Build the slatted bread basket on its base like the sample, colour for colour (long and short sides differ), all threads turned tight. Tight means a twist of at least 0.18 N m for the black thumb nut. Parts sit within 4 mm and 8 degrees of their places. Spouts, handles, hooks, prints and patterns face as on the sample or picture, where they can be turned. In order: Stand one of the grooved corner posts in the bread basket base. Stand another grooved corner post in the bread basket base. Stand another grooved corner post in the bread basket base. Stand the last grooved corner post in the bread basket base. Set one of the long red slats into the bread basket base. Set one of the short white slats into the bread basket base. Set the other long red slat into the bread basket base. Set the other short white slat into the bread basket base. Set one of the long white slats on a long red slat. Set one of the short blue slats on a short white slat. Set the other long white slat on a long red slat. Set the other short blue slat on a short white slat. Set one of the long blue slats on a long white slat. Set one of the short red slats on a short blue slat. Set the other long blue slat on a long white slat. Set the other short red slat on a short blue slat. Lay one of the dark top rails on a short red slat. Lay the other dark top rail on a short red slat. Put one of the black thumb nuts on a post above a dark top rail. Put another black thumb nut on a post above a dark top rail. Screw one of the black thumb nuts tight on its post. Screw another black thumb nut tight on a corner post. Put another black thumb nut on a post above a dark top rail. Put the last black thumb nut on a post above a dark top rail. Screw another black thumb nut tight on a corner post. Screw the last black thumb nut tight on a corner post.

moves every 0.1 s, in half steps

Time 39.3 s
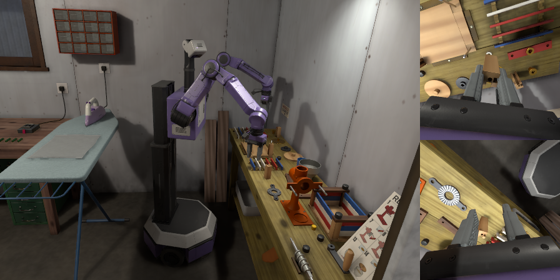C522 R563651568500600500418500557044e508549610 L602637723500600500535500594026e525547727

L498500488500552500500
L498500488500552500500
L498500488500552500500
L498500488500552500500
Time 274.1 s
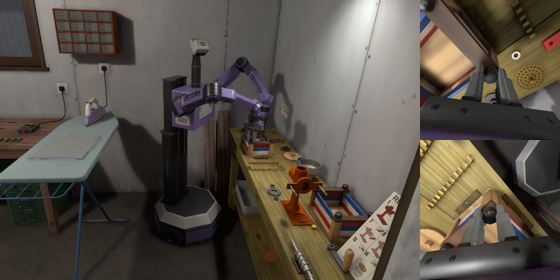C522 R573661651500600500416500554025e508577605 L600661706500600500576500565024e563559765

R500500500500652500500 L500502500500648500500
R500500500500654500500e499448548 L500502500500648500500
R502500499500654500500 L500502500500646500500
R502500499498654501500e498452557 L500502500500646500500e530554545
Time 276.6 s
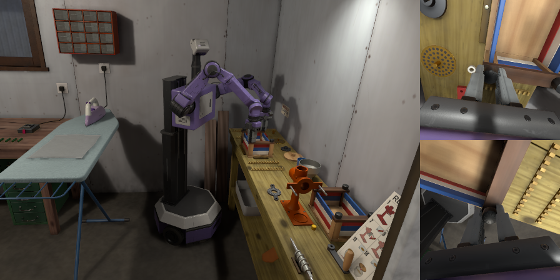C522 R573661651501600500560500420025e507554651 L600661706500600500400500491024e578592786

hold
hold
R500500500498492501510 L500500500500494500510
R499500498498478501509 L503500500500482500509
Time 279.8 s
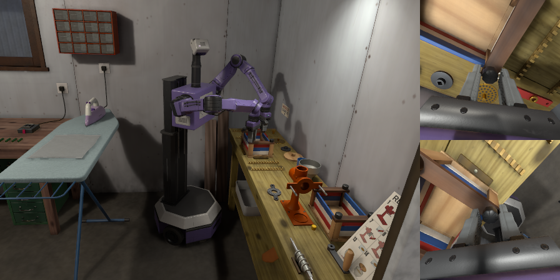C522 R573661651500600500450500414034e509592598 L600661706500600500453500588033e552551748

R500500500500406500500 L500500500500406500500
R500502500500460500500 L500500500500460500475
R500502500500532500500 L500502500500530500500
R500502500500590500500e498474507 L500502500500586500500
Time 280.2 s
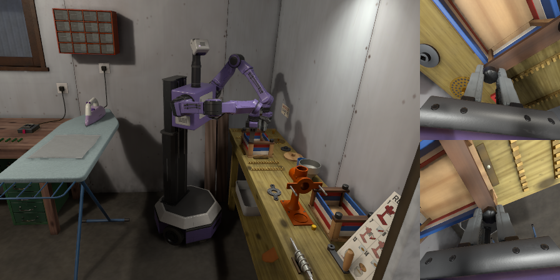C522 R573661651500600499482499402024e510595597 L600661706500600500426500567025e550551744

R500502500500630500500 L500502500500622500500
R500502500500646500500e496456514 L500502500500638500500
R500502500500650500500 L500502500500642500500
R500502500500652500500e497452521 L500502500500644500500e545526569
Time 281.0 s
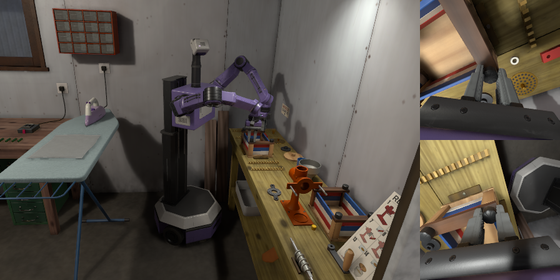C522 R573661651500600500401500517024e509580603 L600661706500600500559500580025e562558763

R500502500499652498500e496446539 L501500502500644500500e537548560
R500500500499648498500 L501500502500638500500
R500500500499622498500 L501500502500614500500
R500500500497592500500e499470530 L501500502500586500500
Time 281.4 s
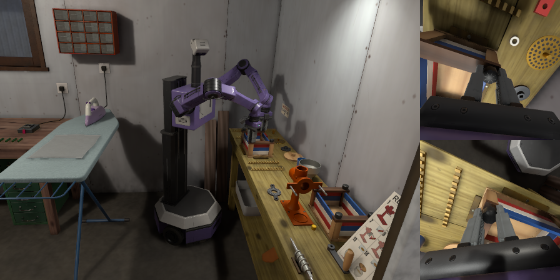C522 R573661651500600500443500582024e508571610 L600661706500600500598500518025e567565771

R500500500498568501500 L501500502500564500500
R502500499498556501500 L501500502500552500500
R502500499498552501500 L501500502500548500500
R502500499498556501500 L501500502500552500500
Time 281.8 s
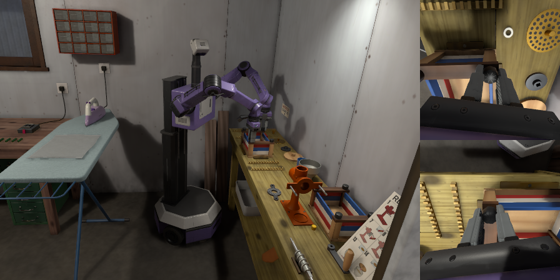C522 R573661651500600501475499597024e508568613 L600661706500600500599500485025e569568774

R502500499498580501500 L501500502500576500500e516530523
R499500498498610501500e499464545 L501500502500604500500
R500500500498634501500 L501500502500628500500
R499500498498646501500e498458567 L503500500500638500500
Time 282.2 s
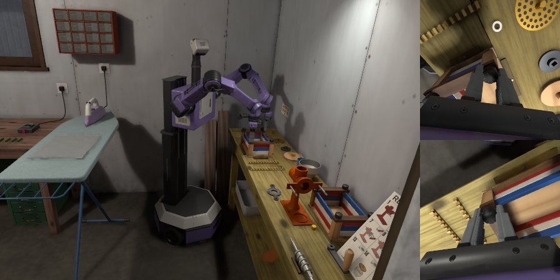C522 R573661651500600501526499597024e508563619 L600661706500600500580500440025e572573778

R500500497498652501500 L503500500500642500500
R500500497498652501500e500466575 L503500500500642500500
R500500497498652501500 L501500502500644500500
R500500497498652501500 L500500500500644500500e514546523
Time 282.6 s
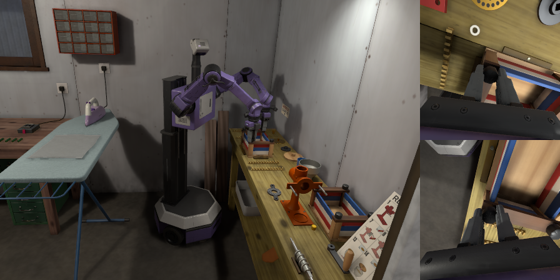C522 R573661651501600501589499546024e507557630 L600661706500600500515500401025e575580781

R500500497498652501500 L500500500500644500500
R500500497500652503500e500486578 L502500499500644500500
R500500497500652503500 L502500499500644500500
R500500497500646503500 L502500499500636500500
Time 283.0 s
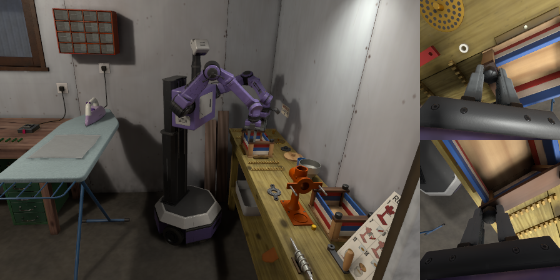C522 R573661651501600500594499466024e507554643 L600661706500600500441500419025e576586784

R499500498500606503500 L502500499499600498500
R499500498500562503500 L502500499499558498500
R500500500500492500500 L500500500500492500500
hold
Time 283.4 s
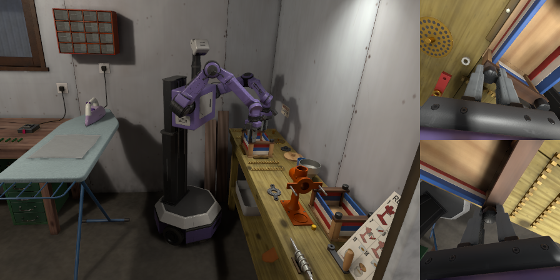C522 R573661651501600500570499429024e507554650 L600662706500600500414500449025e577589785

hold
hold
L502500499
R500500500500496500510
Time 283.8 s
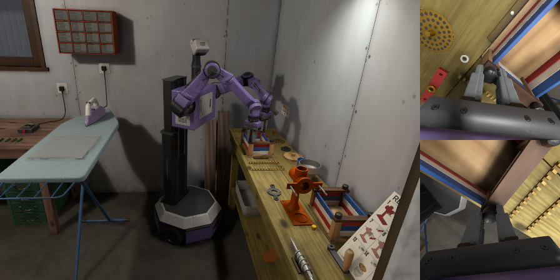C522 R573661651501600500577499436024e507554649 L600662706500600500419500441025e577588785

R500500500500492500509
R500500500500484500500
R500500500500450500500
R500500500500410500500e502506449
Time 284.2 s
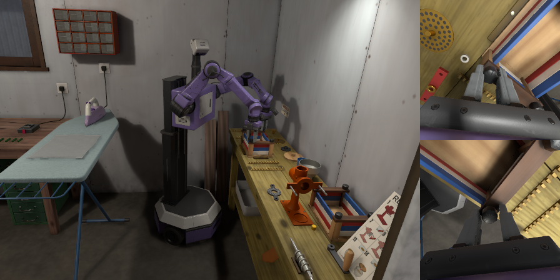C522 R573661651501600500582499443033e507554648 L600662706500600500419500441025e577588784

R500500500498378501500
R500500500498364501500
R502500499498358501500
R502500499500358500500e503522422
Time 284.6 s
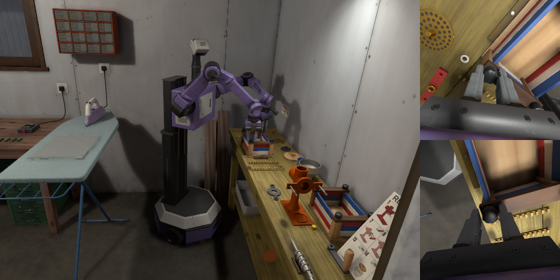C522 R573661651501600500600499509033e507555638 L600662706500600500419500441025e577588784

R502500499500356500500
R500500500500356500500
R500500500500356500500e504534426
R500500500500356500500
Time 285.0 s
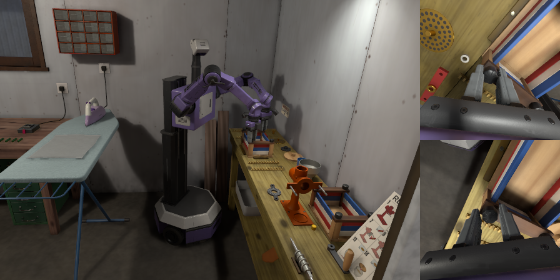C522 R573661651501600500564500577033e507559626 L600662706500600500419500441025e577588784

R502500499500358500500e503542429
R502500499499358498500
R500500500499358498500e504548439
R500500500497356500500
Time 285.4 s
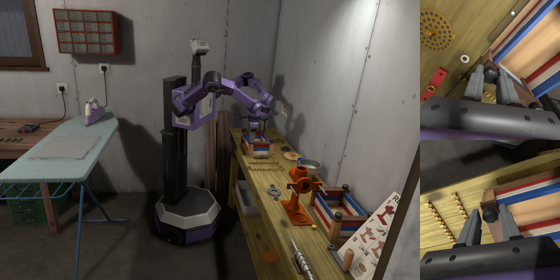C522 R573661651501600500491500600033e508566615 L600662706500600500419500441025e577588784

R500500500497356500500
R502500499498356501500e504552452
R500500500500356500500
R499500498500356500500
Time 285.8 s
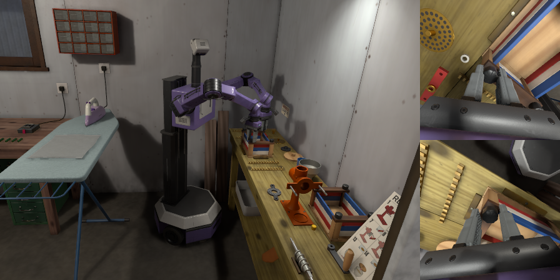C522 R573661651500600500423500564033e508574608 L600662706500600500420500441025e577588784

R499500498500358500500e502554462
R500500500499358498500
R500502500499356498500
R502500499499356498500e504554473
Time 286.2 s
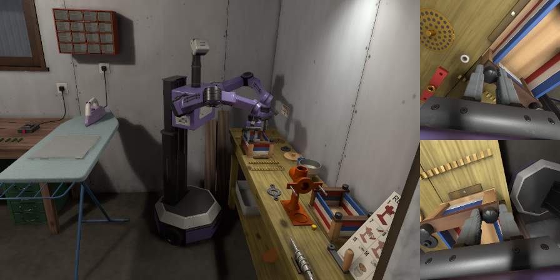C522 R573661651501600500400501491033e509582602 L600662706500600500420500440025e577588784

R500500500498356501500
R500500500498356501500
R500500500498356501500e503550482
R502500499499356498500
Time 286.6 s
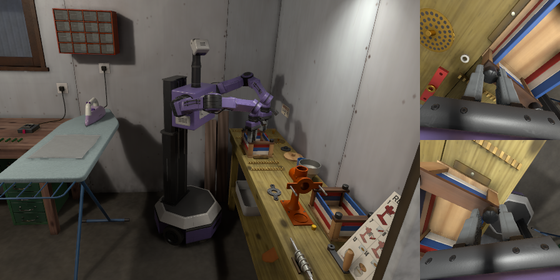C522 R573661651500600500436500423033e509589599 L600662706500600500420500440025e577588784

R500500500500356500500
R500500497500362500482e498544486
R499502498500402500500
R499502498500454500469
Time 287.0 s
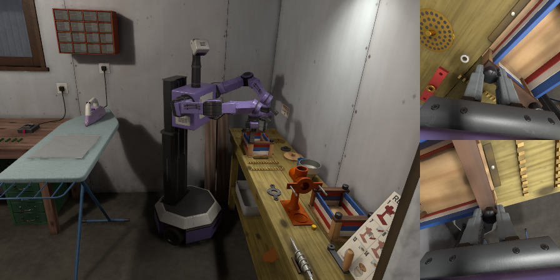C522 R573661651500600500504500400025e509596597 L600662706500600500420500440025e577588784

R500502500500524500500
R500502500500580500500e499476506
R500502500500620500500
R500502500502638499500e499462511
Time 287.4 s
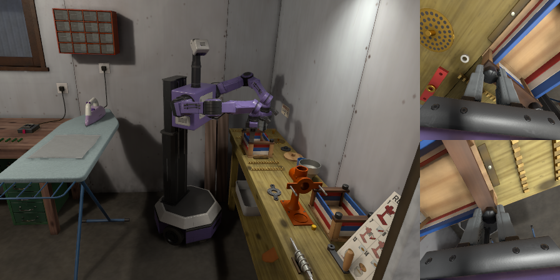C522 R573661651500600500479500402025e509594597 L600662706500600500420500440025e577588784

R500502500502642499500
R500502500502644499500
R500502500502644499500e497454518
R500502500502644499500
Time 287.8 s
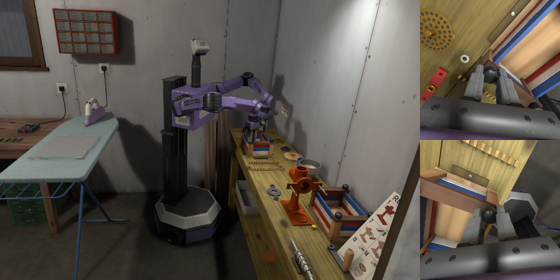C522 R573661651500600500416500446025e509586600 L600662706500600500420500440025e577588784

R500502500502644499500
R500502500502644499500e498454525
R501502502502644499500
R501502502502644499500
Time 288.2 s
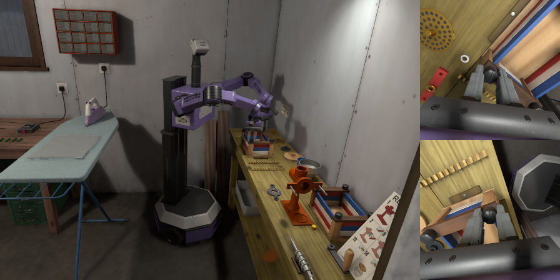C522 R573661651500600500402500521025e509579604 L600662706500600500420500440025e577588784

R501502502500644497500e495452535
R503502500500640497500
R503502500500618497500
R503502500500590497500
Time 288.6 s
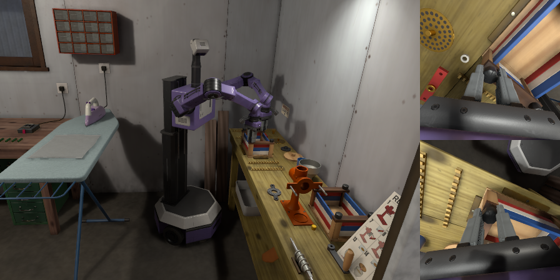C522 R572661651500600500443500582025e508571610 L600662706500600500420500440025e577588784

R503502500500566497500
R503502500500554497500
R503502500500548497500e499486514
R503502500500550497500
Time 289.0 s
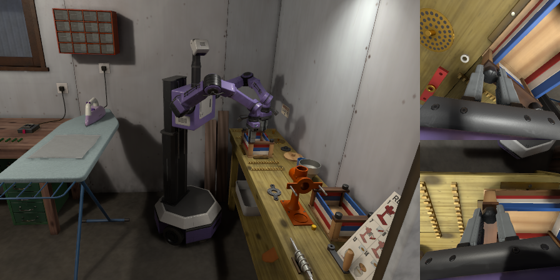C522 R572661651500600500474500597025e508568614 L600662706500600500420500440025e577588784

R503502500499572498500
R503502500499602498500e499468540
R503502500499626498500
R503502500499638498500
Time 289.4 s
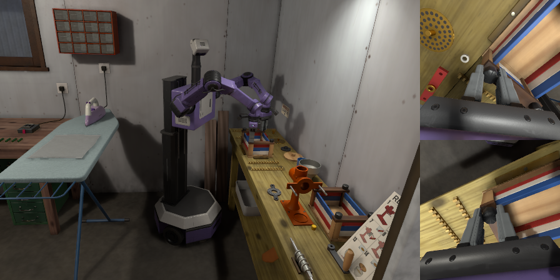C522 R572661651500600500522500598025e508564619 L600662706500600500420500440025e577588784

R502502499499642498500
R502502499499642498500e495464569
R502502499499644498500
R502502499499644498500
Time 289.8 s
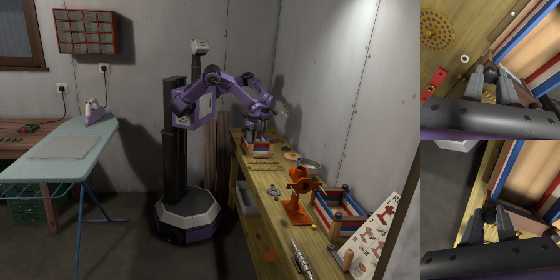C522 R573661651500600500584500555025e507558629 L600662706500600500420500440025e577588784

R502502499500644500500
R502502499500638500500e497482571
R500500500500500500500 L500500500500500500500
hold
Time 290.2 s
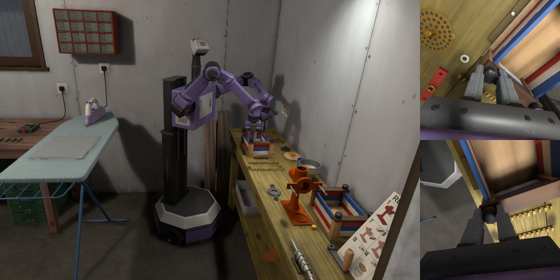C522 R573661651500600500600500492025e507555639 L600662706500600500420500440025e577588784

hold
hold
hold
R500500500500500500500 L500500500500504500500
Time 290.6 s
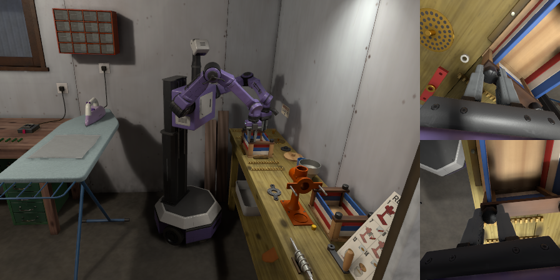C522 R573661651500600500598500518025e507556636 L600662706500600500420500440025e577588784

R500500500500516500500 L500500500500518500500
R500500500500534500500 L500500500500536500500
R500500500500552500500 L500500500500552500500
R502500499500556500500 L500500500500556500500
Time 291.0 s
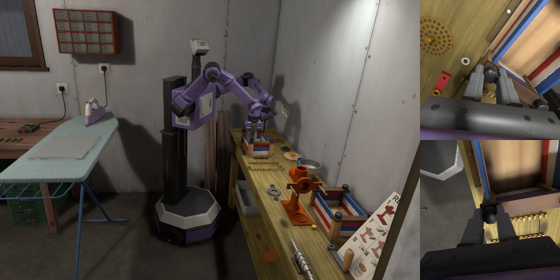C522 R573661651500600500600500505025e507555638 L600662706500600500412500452025e577589785

R502500499500544500500 L500500500500544500500
hold
hold
hold
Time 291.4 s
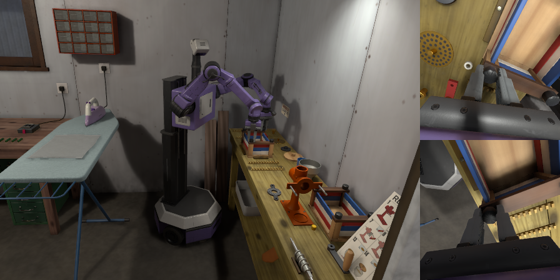C522 R573661651500600500599500488025e507555641 L600662706500600500405500467025e577590785

hold
R500500500500500500500
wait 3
R500500500500500500517 L498500501500502500517
hold
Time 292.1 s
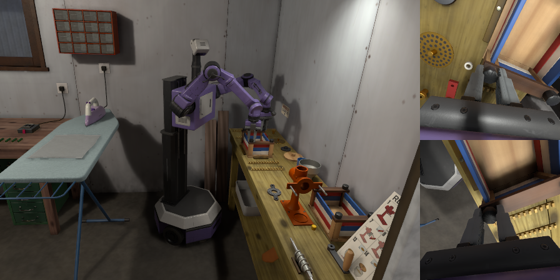C522 R573661651500600500599500487031e507555641 L600662706500600500405500469037e577590785

hold
hold
hold
R500484500500502500500 L499486498
R500466500500504500500 L499470498
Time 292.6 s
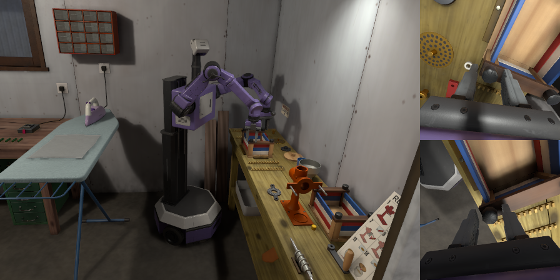C522 R573661651500600500599500487042e507555641 L600661706500600500405500469042e577590785

R502434499 L500440500
R499406498 L500416500
R482394500 L491398505
R462394501 L481392511
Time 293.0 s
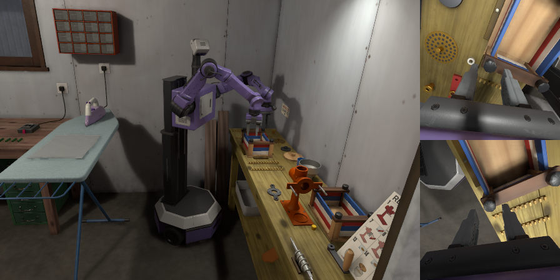C522 R572649651500600500599500485042e501550641 L600650706500600500405500469042e575585786

R433408501e411454491 L464400522
R415422501e402456488 L449414532
R415440501e408466478 L446434535
R428456501e426478471 L452450530
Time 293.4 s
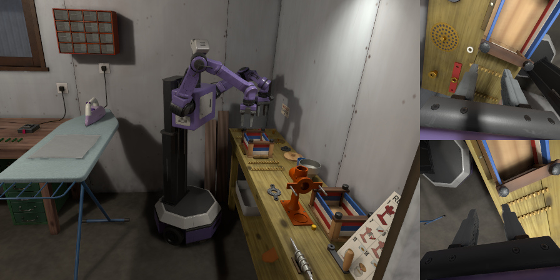C522 R561635651501600500599499485042e487543640 L593636710501600500405501469042e570579791

R453474500e453488472 L470470520
R476488499e476496481 L485486510
hold
hold
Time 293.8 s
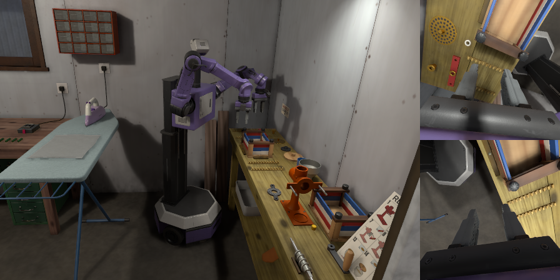C522 R555632651500600500599500486042e480542636 L590632712500600500405500469042e568578794

hold
hold
hold
L500500500
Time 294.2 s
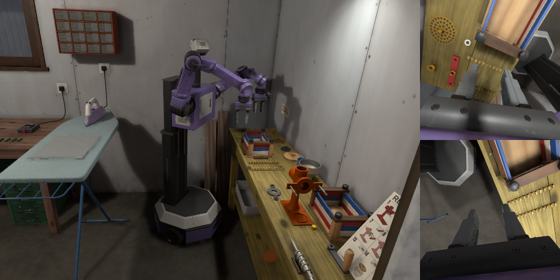C522 R555632651500600500599500486042e481542636 L590632713500600500405500469042e568578794

hold
hold
hold
hold
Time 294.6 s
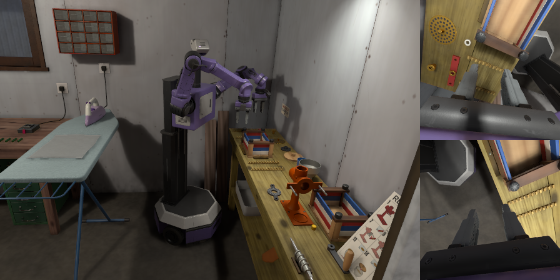C522 R555632651500600500599500486042e481542636 L590632713500600500405500469042e568578794

hold
hold
hold
hold
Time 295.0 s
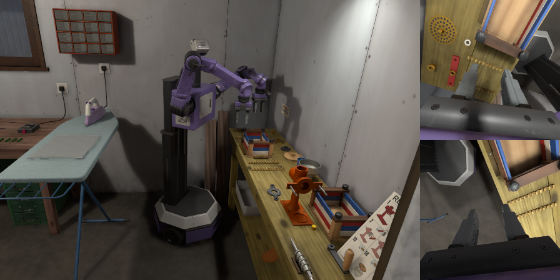C522 R555632651500600500599500486042e481542636 L590632713500600500405500469042e568578794

done
